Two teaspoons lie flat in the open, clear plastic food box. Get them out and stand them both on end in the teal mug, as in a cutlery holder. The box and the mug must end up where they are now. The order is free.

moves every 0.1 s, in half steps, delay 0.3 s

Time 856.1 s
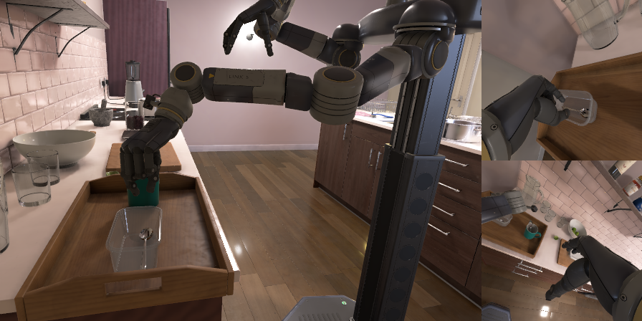C515 R504482478500600500401500490096t515488623i521606624m504606625r487607622l472604602e524454556 L454554391506599492559503581007t515469624i516438625m506457574r490460566l479461560e545503407

L506502489504496498500
hold
hold
L503498502
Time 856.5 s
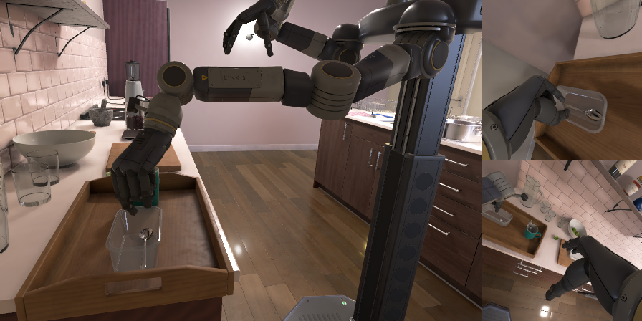C515 R504483478500600500401500490096t515488623i521606624m504606625r487607622l472604602e524454556 L455557385510599503554492584007t515469624i516438625m506457574r490460566l479461560e544502409

hold
L502498504
L500506513
L500514523500498500500
L502522530
L500526533497498500500
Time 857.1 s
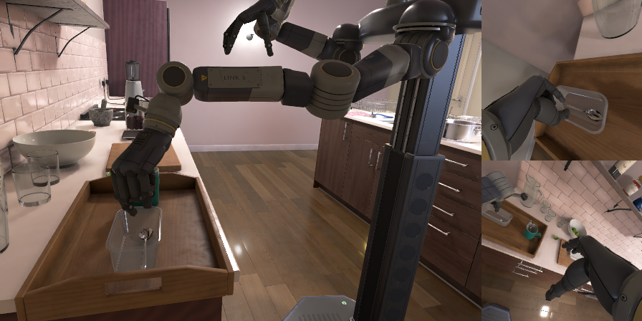C515 R504482478500600500401500490096t515488623i521606624m504606625r487607622l472604602e524454556 L454557385510599503554492584007t515469624i516438625m506457574r490460566l479461560e544502409

L500532530497498500500
L501536521
L503540512500498500500
L504540505
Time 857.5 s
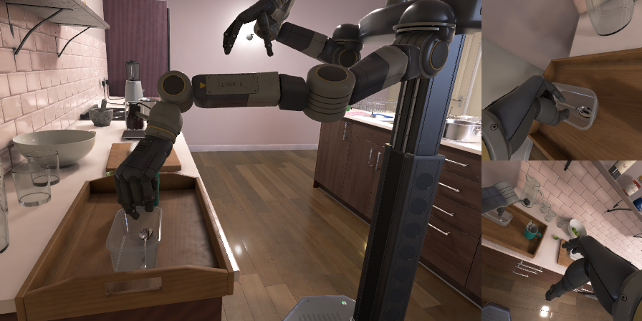C515 R504482478500600500401500490096t515488623i521606624m504606625r487607622l472604602e524454556 L453563391510599502553493585007t515469624i516438625m506457574r490460566l479461560e542505413

L506534502
L506524502
L505516504
L506510502
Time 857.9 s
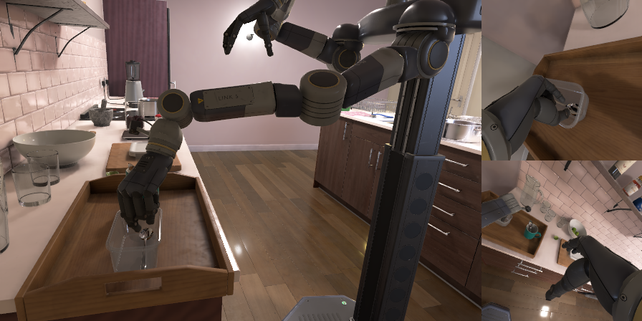C515 R504482478500600500401500490096t515488623i521606624m504606625r487607622l472604602e524454556 L453573393510599502552493585007t515469624i516438625m506457574r490460566l479461560e541507417

L504506501
L503504502
L505502504
hold
